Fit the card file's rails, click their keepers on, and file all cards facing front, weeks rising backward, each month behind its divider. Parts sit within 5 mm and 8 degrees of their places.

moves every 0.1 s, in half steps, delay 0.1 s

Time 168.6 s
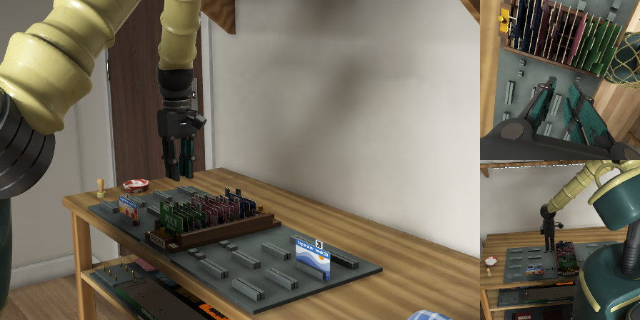C513 R459597637500600500418500443024e476455552

R399520510e440498540
R410520508e445502537
R433520507e459504529
R466518503e480506517
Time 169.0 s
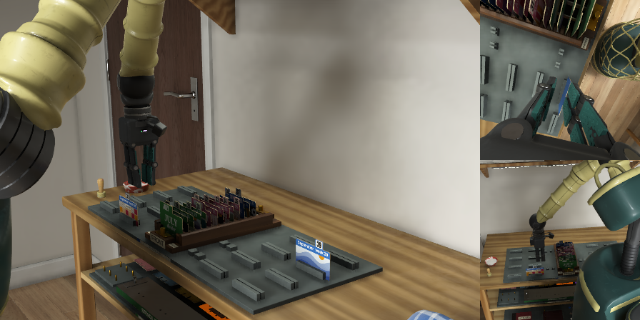C513 R435602639500600500418500443024e460455563

R488510500e495504508
Re503502501
hold
hold
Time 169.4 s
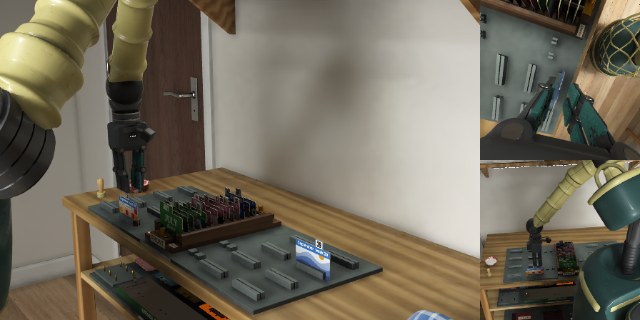C513 R432604639500600500418500443024e459455565

hold
R500510500
R499518503
R499524503
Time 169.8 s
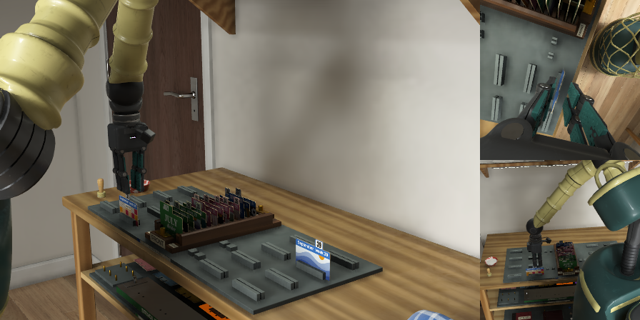C513 R432606640500600500418500443024e459456566

R501524502
R500520500
R500512500
R500506500
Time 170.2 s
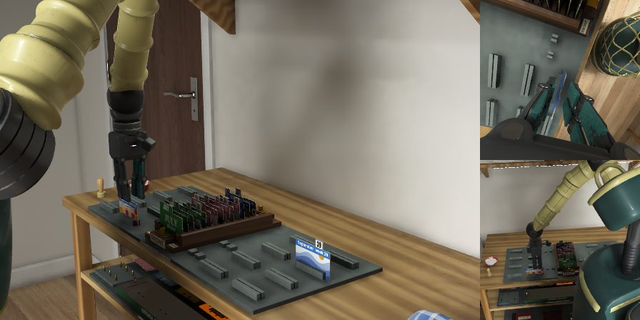C513 R432610640500600500418500443024e459459568

hold
hold
R497500499500500500476
hold
R500500500
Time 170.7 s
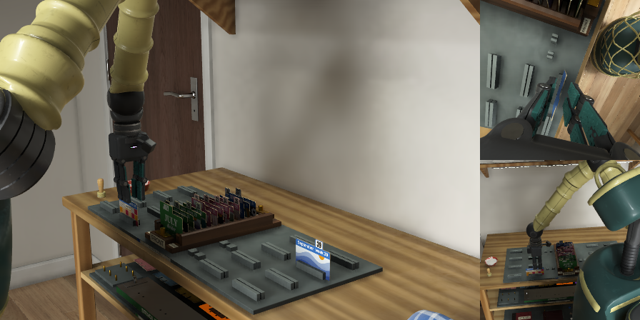C513 R432611640500600500418500443023e458459569

hold
R500488500
R500468500
R500442500
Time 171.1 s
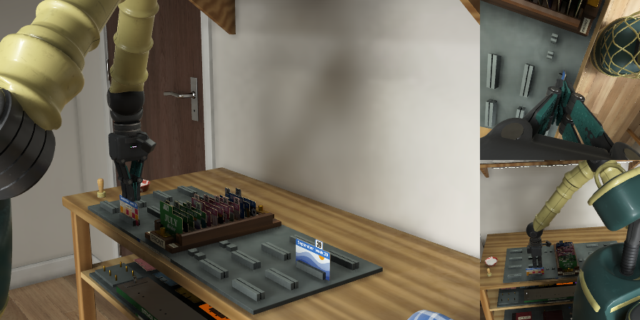C513 R432609640500600500418500443000e459457567

R499422498e511464455
R508408497e518460446
R524404497499500498500e523462443
R549422495496500498500
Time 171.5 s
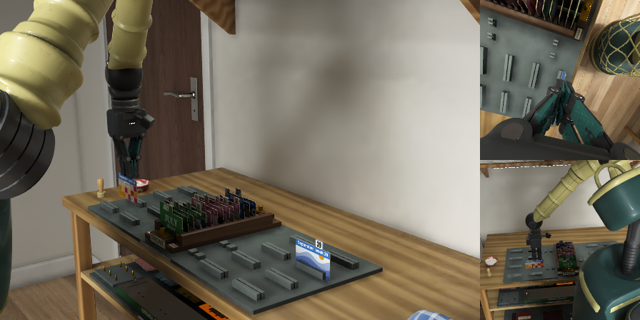C513 R434591640500600500418500443000e462448555

R577456494
R599484491496500498500
R610494489496500498500
R610494489496500498500
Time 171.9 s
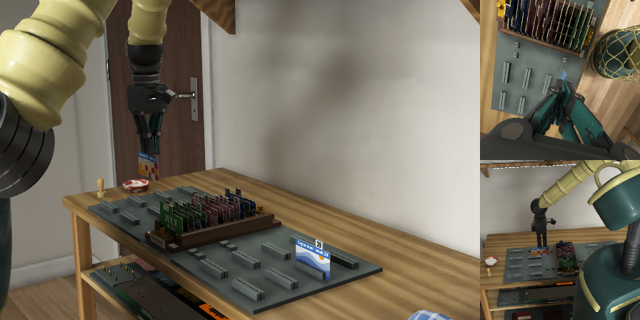C513 R449582638501600498418500443000e470448548

R610494489495500496500e551516472
R610494489497500495500e548516474
R610496489497500495500e543516475
R610494489
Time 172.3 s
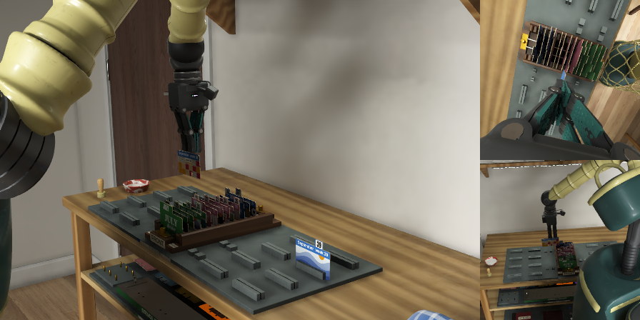C513 R473581636503600495418500443000e482451542

R610494489496500498500
R598508490495500496500
R578536493
R553562497498500497500
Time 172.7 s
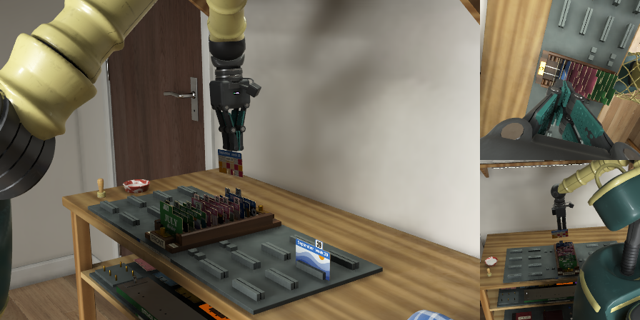C513 R499582633505600492418499443000e493458538

R526578500498500497500e518538531
R509570499
R500542500
R497516499
